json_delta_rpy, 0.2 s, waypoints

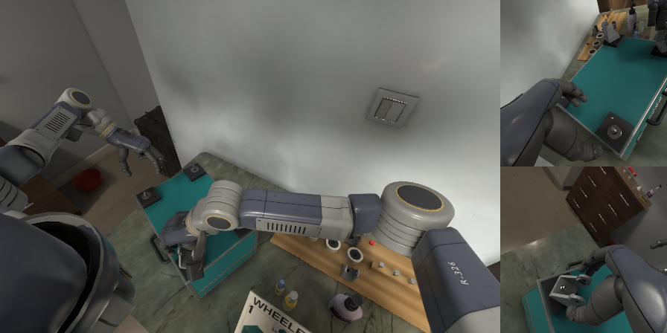R 251 253 245, 2 -1 -100, -21 98 -2, 57, tips 15 10 125, 23 82 126, 6 82 126, -10 41 60, -21 40 55. L 406 496 273, -23 -13 -97, -51 86 0, 71, tips 15 -4 125, 24 -90 125, 7 -90 125, -10 -40 66, -22 -39 59. Base. Camera 108 32 780, 63 24 -74, 36 -93 0

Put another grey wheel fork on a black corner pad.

{"right": {"position": {"x": 0.1, "y": 0.1, "z": 0.1}, "grip": 0.59, "thumb": {"thumb_x": 0.1, "thumb_y": 0.3, "thumb_z": 0.0}, "index": {"index_x": 0.0, "index_y": 0.7, "index_z": 0.0}, "middle": {"middle_x": 0.0, "middle_y": 0.4, "middle_z": -0.9}, "ring": {"ring_x": 0.0, "ring_y": -0.6, "ring_z": 4.2}, "little": {"little_x": -0.1, "little_y": 0.5, "little_z": 1.4}}, "left": {"position": {"x": 0.0, "y": -0.1, "z": 0.0}, "thumb": {"thumb_x": 0.0, "thumb_y": 0.1, "thumb_z": 0.0}, "index": {"index_x": 0.0, "index_y": -0.2, "index_z": 0.0}, "middle": {"middle_x": 0.0, "middle_y": -0.2, "middle_z": 0.0}, "ring": {"ring_x": 0.0, "ring_y": -0.1, "ring_z": -0.1}, "little": {"little_x": 0.4, "little_y": -0.5, "little_z": -0.4}}}
